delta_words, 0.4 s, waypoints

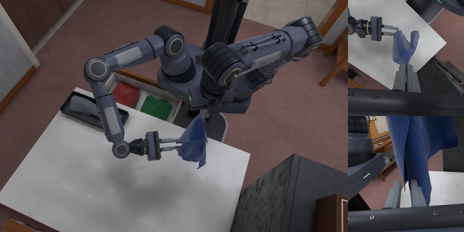R 52 960 381, 97 17 18, 15 17 -97, 19. L 119 633 348, 0 100 0, 97 0 23, 3. Base. Camera 1940, 4 88 47, 100 -5 0

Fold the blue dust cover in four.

R right 12 down 2 away 3 tipaway 0 close 1 L right 0 open 2 B500500500
